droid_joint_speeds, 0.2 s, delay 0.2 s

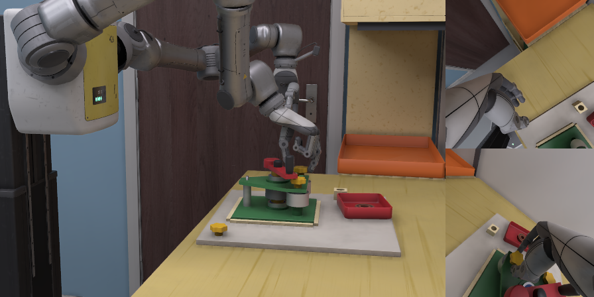R joints 119 23 -131 117 49 -50 141, 597 39 111, 2 0 -100, 100 -3 2, 17, tips 15 27 134, 17 73 136, 7 48 68, -11 47 60. L joints 44 71 -30 123 92 -99 148, 548 289 188, 0 -71 -71, 0 -71 71, 30, tips 15 -27 135, 26 -74 136, 7 -74 135, -11 -43 71. Torso joints 744. Base. Camera 675 -1395 411, -18 97 -18, 98 18 0

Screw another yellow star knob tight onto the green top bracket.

[-0.32, 0.52, 0.04, -0.02, -1.05, 0.73, -1.04, 0.71, -0.003, -0.025, -0.001, 0.000, 0.036, -0.003, 0.000, -0.004, 0.030, 0.000, -0.010, 0.025, 0.01, -0.01, -0.01, 0.00, 0.00, -0.01, 0.01, 0.71, 0.000, 0.000, 0.000, 0.000, 0.000, 0.000, 0.000, 0.000, 0.000, 0.000, 0.000, 0.000, -0.001, 0.000, 0.000, 0.00]
